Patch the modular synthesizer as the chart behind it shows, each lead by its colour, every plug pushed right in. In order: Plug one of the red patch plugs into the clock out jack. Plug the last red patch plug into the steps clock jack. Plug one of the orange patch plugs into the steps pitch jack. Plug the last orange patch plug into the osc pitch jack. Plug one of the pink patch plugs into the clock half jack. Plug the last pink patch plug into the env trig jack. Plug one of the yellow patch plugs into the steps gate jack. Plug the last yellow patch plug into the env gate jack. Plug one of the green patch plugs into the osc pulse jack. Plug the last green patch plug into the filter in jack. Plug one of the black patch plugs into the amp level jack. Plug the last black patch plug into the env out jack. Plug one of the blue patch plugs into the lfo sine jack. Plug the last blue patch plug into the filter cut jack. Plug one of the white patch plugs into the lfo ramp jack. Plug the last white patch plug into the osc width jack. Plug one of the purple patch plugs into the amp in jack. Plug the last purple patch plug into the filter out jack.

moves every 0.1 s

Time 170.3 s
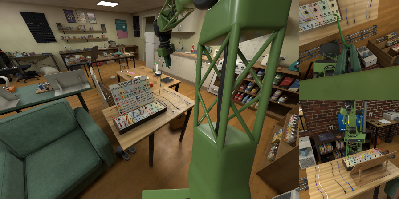C535 R531558432526596506578476558009e533477315 E498535

R504500502 B498503501
R506500503 B498504502
R507500504 B497505502
R508500505 B495506502
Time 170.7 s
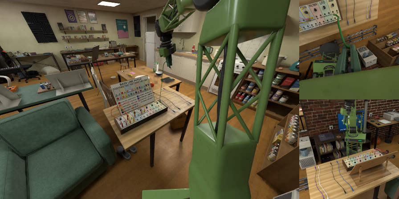C535 R534558433526596506578476558009e534478317 E498535

R510499506 B494507502
R512499506500501500500 B494508503
R514500507 B494509503
R516500507 B494510504
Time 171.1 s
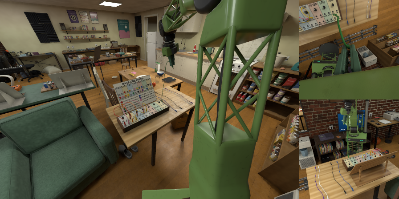C535 R539557436526597505579476557009e535478319 E498535

R516500508500501500500 B493511504
R517500509 B491512504
R518500509 B491513504
R518500509501501499500 B492513504
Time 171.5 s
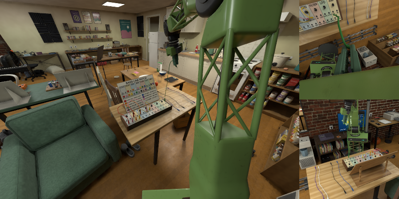C535 R547557440526597505579476556009e539479323 E498535

R519501510 B491513505
R521500509500501500500 B491513505
R520499509 B491514505
R521500510500501500500 B491514505
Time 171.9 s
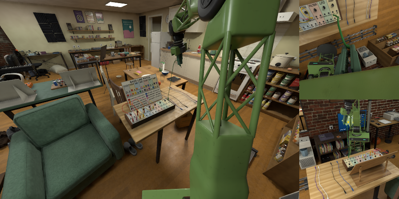C535 R556558444526596505580476555009e542481326 E498535

R520500508 B491514504
R520500509500501500500 B491514504
R520500509 B491513505
R519500508500501499500 B492513505
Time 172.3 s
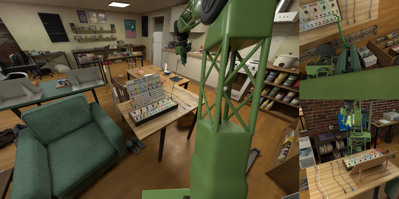C535 R565557448526597504581476554009e545483330 E498535

R519500507 B493513504
R517501508500501500500 B492512504
R517500506 B492511504
R515500505 B494510503
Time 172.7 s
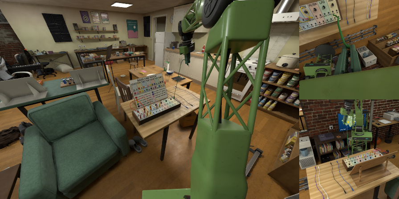C535 R573558451526596504581476553009e548484333 E498535

R514500506500501500500 B495509503
R513500505 B495508503
R511500504 B495508503
R509500504 B496507502
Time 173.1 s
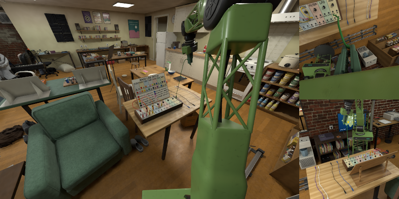C535 R577557452526597504582476552009e550485335 E498535

R507500503 B497505502
R506500502500501500500 B498504501
R504500501
B499501500
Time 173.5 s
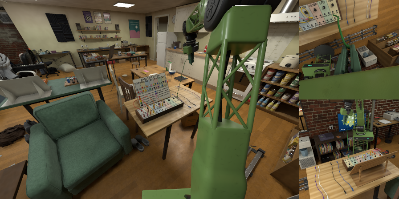C535 R580558453526596503582476551009e551486337 E498535

hold
hold
hold
hold
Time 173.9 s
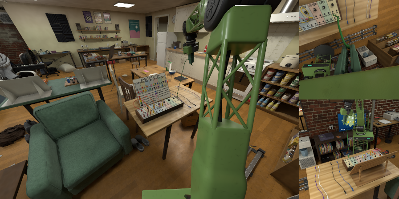C535 R580558453526596503582476551009e551486337 E498535

hold
hold
hold
R500501500
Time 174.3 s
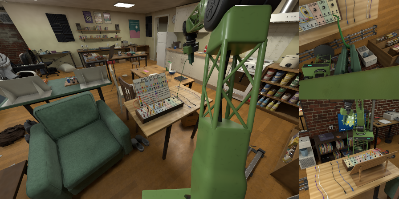C535 R580558453526596503582476551009e551486337 E498535

R499507499
R496516498
R490528496501500502500
R483538493503500504500
